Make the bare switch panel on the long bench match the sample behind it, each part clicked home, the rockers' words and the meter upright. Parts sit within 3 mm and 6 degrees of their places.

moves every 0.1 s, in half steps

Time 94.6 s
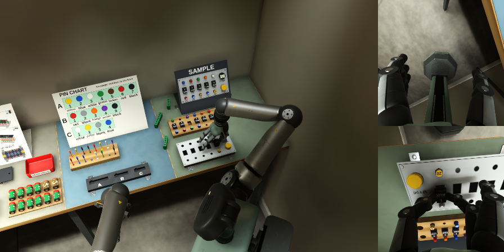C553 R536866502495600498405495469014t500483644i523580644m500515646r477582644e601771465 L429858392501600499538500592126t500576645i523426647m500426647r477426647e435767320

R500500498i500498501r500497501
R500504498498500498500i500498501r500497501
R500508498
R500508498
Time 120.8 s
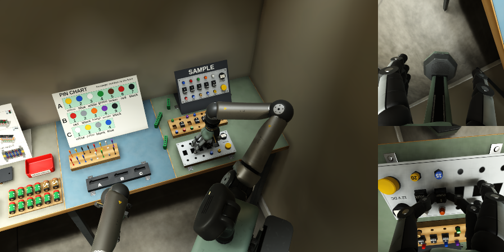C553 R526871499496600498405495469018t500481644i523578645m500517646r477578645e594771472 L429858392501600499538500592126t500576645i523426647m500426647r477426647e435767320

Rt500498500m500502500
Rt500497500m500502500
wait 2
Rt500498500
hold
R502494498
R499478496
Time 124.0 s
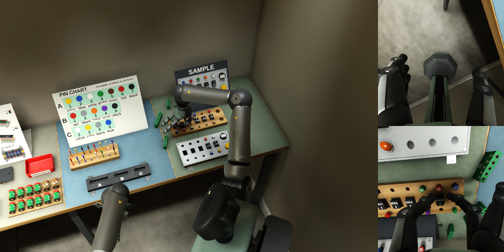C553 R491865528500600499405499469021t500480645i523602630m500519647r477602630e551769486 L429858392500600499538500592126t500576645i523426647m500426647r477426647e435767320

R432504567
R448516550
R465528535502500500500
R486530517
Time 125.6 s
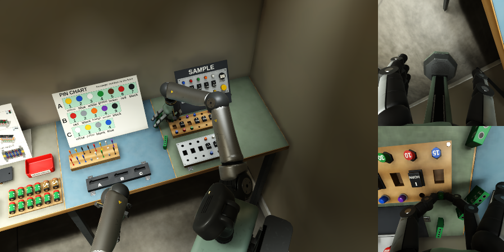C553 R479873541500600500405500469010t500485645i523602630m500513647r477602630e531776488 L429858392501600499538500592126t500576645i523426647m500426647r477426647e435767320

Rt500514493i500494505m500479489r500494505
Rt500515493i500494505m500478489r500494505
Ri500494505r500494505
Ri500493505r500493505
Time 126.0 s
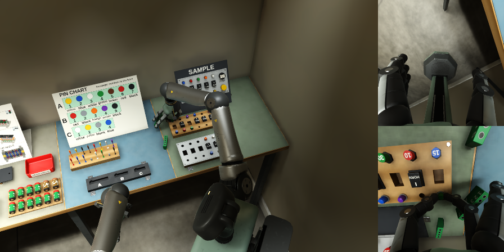C553 R479873541500600500405500469008t500486644i523595636m500512646r477595636e531776488 L429858392501600499538500592126t500576645i523426647m500426647r477426647e435767320

Ri500493505r500493505
Ri500493504r500493504
R502496498i500493504r500493504
R502492498i500493504r500493504
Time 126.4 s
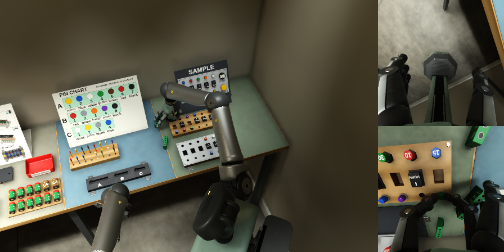C553 R479873541500600500405500469008t500486644i523586641m500512646r477588640e532776488 L429858392501600499538500592126t500576645i523426647m500426647r477426647e435767320

R503474497i500493504r500493504
R504456493r500493504
R517446479
R537446461i500498501r500496502
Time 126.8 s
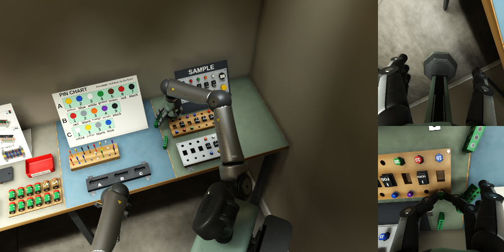C553 R481864538500600500405500469008t500486644i523580644m500512646r477581644e534772486 L429858392501600499538500592126t500576645i523426647m500426647r477426647e435767320

R558464441
R574484428500500502500
R577498423e608496496
R575500421498500502500i500499500r500498500e605502491
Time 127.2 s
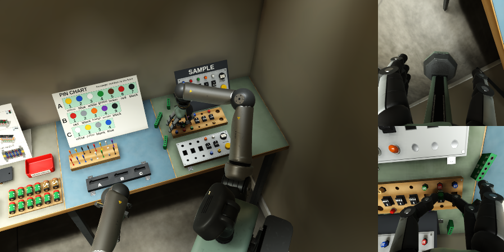C553 R496861523498600500405499469008t500486644i523579645m500512646r477579645e557768484 L429858392501600499538500592126t500576645i523426647m500426647r477426647e435767320

R573498422498500502500e599510488
R572500426e594512482
R562506436500500500500e568494472
R548512449e545486473
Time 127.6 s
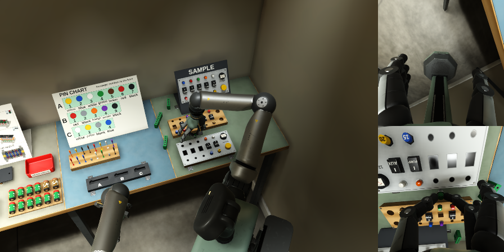C553 R510862509497600500405497469008t500486644i523578645m500512646r477577645e577769480 L429858392501600499538500592126t500576645i523426647m500426647r477426647e435767320

R530518468e523496489
R514522485498500500500
R503516497
hold
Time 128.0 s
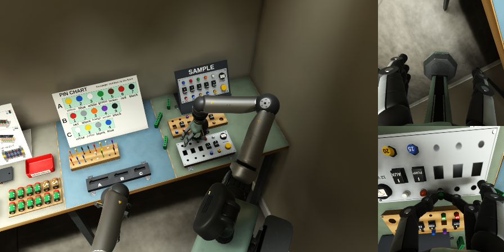C553 R512866506497600499405497469008t500486644i523578645m500512646r477577645e581769479 L429858392501600499538500592126t500576645i523426647m500426647r477426647e435767320

hold
hold
hold
hold
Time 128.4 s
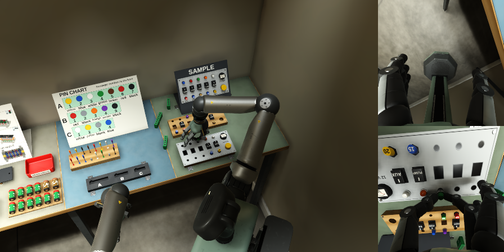C553 R513866506497600499405497469008t500486644i523578645m500512646r477577645e581769479 L429858392501600499538500592126t500576645i523426647m500426647r477426647e435767320

R502500498502500502500
R503502497
R503504497
R501508496
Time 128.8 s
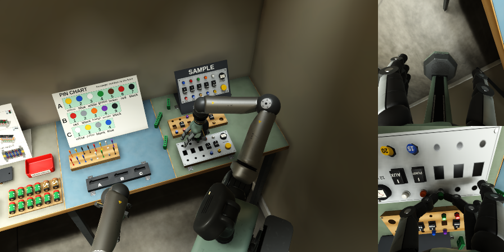C553 R513867506496600500405496469008t500486644i523578645m500512646r477577645e582770479 L429858392501600499538500592126t500576645i523426647m500426647r477426647e435767320

R501512496
R501514496
R502512498
R502512498
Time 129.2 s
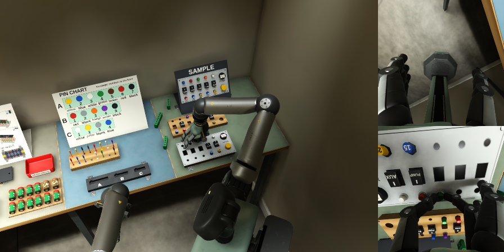C553 R513870506496600500405496469008t500486644i523578645m500512646r477577645e582771480 L429858392501600499538500592126t500576645i523426647m500426647r477426647e435767320

hold
hold
hold
Rt500507497m500489495
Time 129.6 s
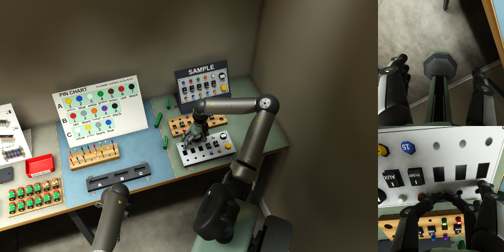C553 R513871506496600500405496469008t500486644i523578645m500512646r477577645e581772480 L429858392501600499538500592126t500576645i523426647m500426647r477426647e435767320

Rt500501500m500499500
Rt500499500m500501500
hold
Rt500499500
Rt500498500i500502499m500501500r500502499
Rt500496500i500503499m500503500r500503499
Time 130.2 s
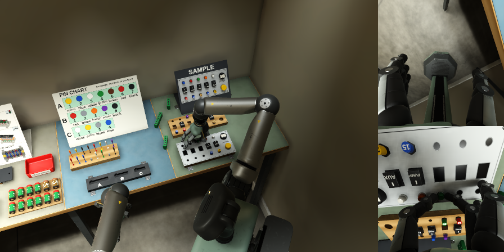C553 R513871506496600500405496469014t500484644i523579644m500515646r477578644e581772480 L429858392501600499538500592126t500576645i523426647m500426647r477426647e435767320

Rm500504500r500503499
Rt500498500i500505497m500503500r500506497
Rt500499500i500512492r500512493
Rt500499500i500514492r500514492
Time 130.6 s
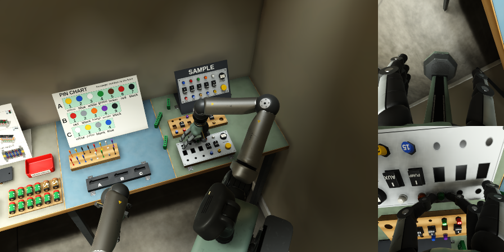C553 R513871506496600500405496469019t500481644i523588639m500518646r477587640e581772480 L429858392501600499538500592126t500576645i523426647m500426647r477426647e435767320

Ri500515490r500512493
R501486496i500510493r500509493
R499466496i500506495r500508494
R489464493500500502500m500501500r500506495
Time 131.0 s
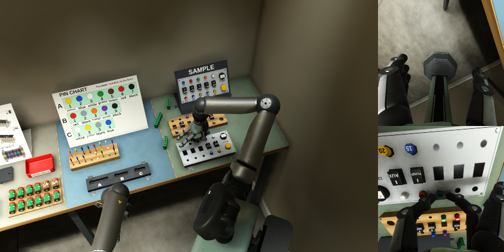C553 R512867506496600500405496469020t500480644i523601631m500518646r477601631e582771479 L429858392501600499538500592126t500576645i523426647m500426647r477426647e435767320

R476484488i500502498
R476506488498500502500
R485518495i500503497r500502498
R497522497r500504497
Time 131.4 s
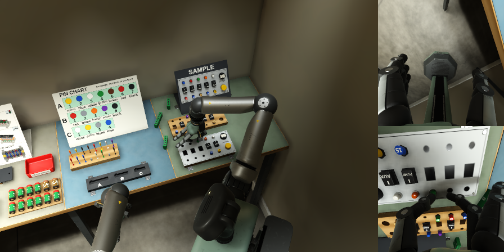C553 R508867504495600499405495469021t500480644i523600631m500519646r477600632e579771481 L429858392501600499538500592126t500576645i523426647m500426647r477426647e435767320

R500528498t500500501i500503497
R500532498t500499502r500502498
hold
hold
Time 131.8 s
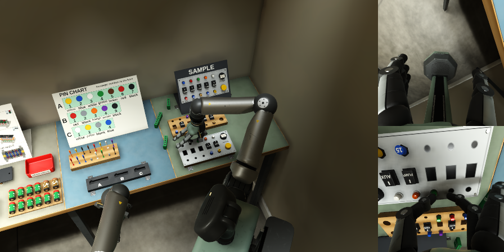C553 R509868504496600500405497469020t500481643i523600631m500519646r477603629e578771481 L429858392501600500538500592126t500576645i523426647m500426647r477426647e435767321

Rt500497503
Rt500497504
R498514500t500496504
R501488504
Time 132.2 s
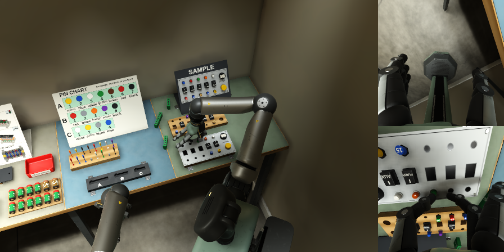C553 R509867504497600499405497469021t500480645i523600631m500519646r477603629e578771481 L429859392501600500538500592126t500576645i523426647m500426647r477426647e435767321

R519476525497500503500t500496504
R547478554t500499501e520488482
R566488572t500501499e516490485
R570496579502500500500t500502498
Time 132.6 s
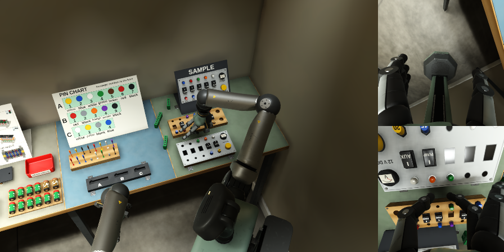C553 R519864518495600499405495469023t500478646i523600631m500519646r477603629e581769478 L429858392501600500538500592126t500576645i523426647m500426647r477426647e435767320

R570502581
R566504581500500498500t500501499
R559510573
R547520556
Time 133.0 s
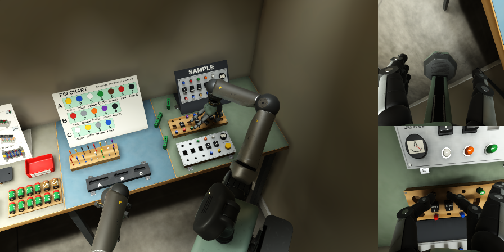C553 R532867534496600498405496469022t500480645i523600631m500519646r477603629e581770479 L429858392501600499538500592126t500576645i523426647m500426647r477426647e435767320

R531526534502500498500
R515528514
R504522501
hold
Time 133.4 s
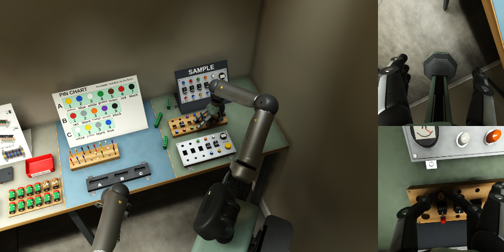C553 R535872538497600499405497469022t500480645i523600631m500519646r477603629e581773481 L429858392501600499538500592126t500576645i523426647m500426647r477426647e435767320

hold
hold
hold
R500500498t500502500i500502498m500499500
R500500498502500500500t500505500m500496500
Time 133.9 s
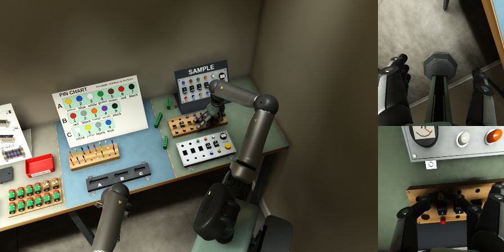C553 R535872538497600499405497469020t500480645i523600632m500519646r477603629e581773481 L429858392501600499538500592126t500576645i523426647m500426647r477426647e435767320

Rt500505500
Rt500505500i500503497m500496500
Rt500505500m500495500
Rt500504500
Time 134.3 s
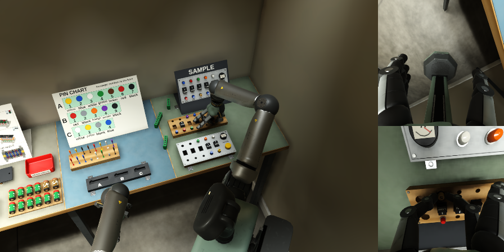C553 R535872538497600500405497469011t500486645i523599632m500514647r477603629e581773481 L429858392501600499538500592126t500576645i523426647m500426647r477426647e435767320

R500496498t500501500m500499500
R501492496t500506497i500502498m500491496r500497502
R501476496t500512494i500499501m500482491r500494505
R499456494t500515492i500496503m500477488r500494505
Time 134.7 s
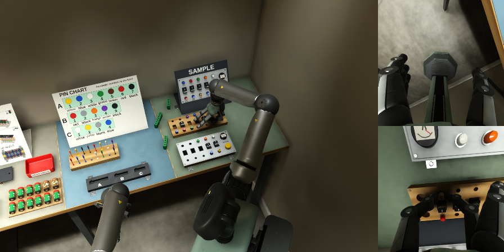C553 R535869538497600500405497469008t500487644i523597634m500513646r477599632e581772480 L429858392501600499538500592126t500576645i523426647m500426647r477426647e435767320

R496446474t500514493i500494504m500478489r500494505
R488450452t500514494i500494504r500494505
R482468426i500493504r500493505
R477486411498500502500i500493504m500478489r500493504e529488474
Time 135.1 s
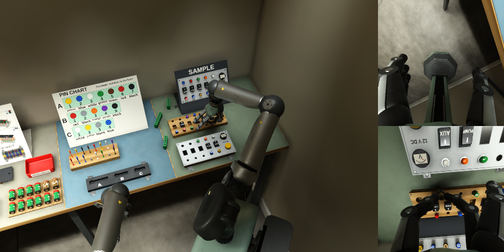C553 R531861526497600500405497469007t500488644i523589639m500512646r477591638e585767475 L429858392501600499538500592126t500576645i523426647m500426647r477426647e435767320

R476496404i500493504r500493504e530494478
R475500404498500502500i500493504r500493504e529500482
R473500402497500503500i500493504r500493504e526502483
R473498402i500493503r500493504
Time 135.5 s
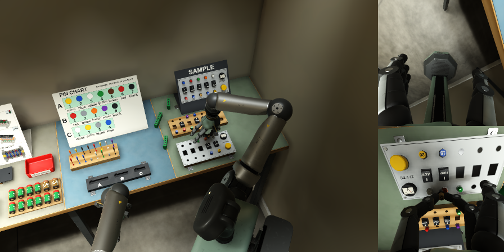C553 R526861505495600499405495469007t500488644i523581644m500512646r477583643e591766470 L429858392501600499538500592126t500576645i523426647m500426647r477426647e435767320

R475498404
R476500408
R478506423498500502500
R485512441
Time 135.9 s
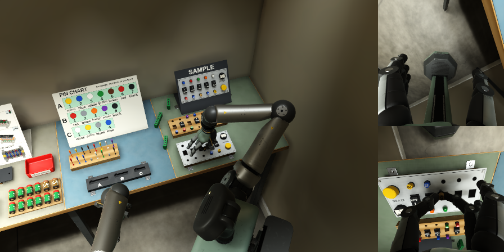C553 R520862488494600498405494469007t500488644i523577645m500512646r477579645e594767468 L429858392501600499538500592126t500576645i523426647m500426647r477426647e435767320

R491520465
R498522483
R499514494
hold
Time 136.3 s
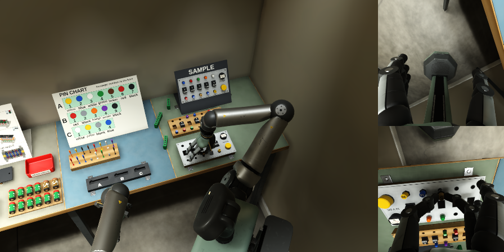C553 R519866484494600498405494469007t500488644i523577645m500512646r477579645e594770471 L429858392501600499538500592126t500576645i523426647m500426647r477426647e435767320

hold
hold
R502500498502500502500
R504502499
R504506499502500502500
